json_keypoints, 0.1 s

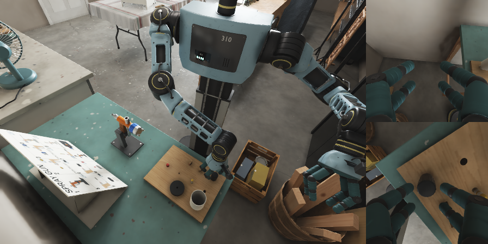R 370 150 854, -1 -1 -100, 76 -65 0, 40, tips 19 -28 131, 19 28 131, -19 28 131, -19 -28 131. L 442 441 1091, 70 -6 -71, -9 -100 0, 39, tips 19 28 131, 19 -27 131, -19 -27 131, -19 27 131. Base. Camera 741 143 1559, -61 -24 -75, -41 91 4
{"right": {"points": [371.1, 151.2, 973.7, 347.6, 169.2, 853.7, 393.0, 130.5, 853.8], "thumb": [18.6, -27.9, 131.2], "index": [18.6, 27.9, 131.1], "middle": [-18.6, 28.2, 131.3], "ring": [-18.6, -28.1, 131.2]}, "left": {"points": [357.8, 447.9, 1175.9, 439.6, 411.4, 1090.8, 444.7, 470.1, 1090.9], "thumb": [18.6, 27.7, 131.0], "index": [18.6, -27.5, 131.0], "middle": [-18.6, -27.3, 131.0], "ring": [-18.6, 27.1, 130.8]}, "base": [0.0, 0.0, 0.000]}

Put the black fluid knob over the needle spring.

{"right": {"points": [370.4, 150.9, 966.7, 347.3, 169.1, 846.6, 392.5, 130.5, 846.7], "thumb": [18.6, -28.0, 131.1], "index": [18.6, 27.8, 131.0], "middle": [-18.6, 28.3, 131.2], "ring": [-18.6, -28.2, 131.1]}, "left": {"points": [357.7, 447.6, 1176.0, 439.6, 411.2, 1091.0, 444.7, 469.7, 1091.0], "index": [18.6, -28.0, 131.2], "middle": [-18.6, -27.1, 131.0], "ring": [-18.6, 27.3, 130.8]}, "base": [0.1, 0.1, 0.000]}
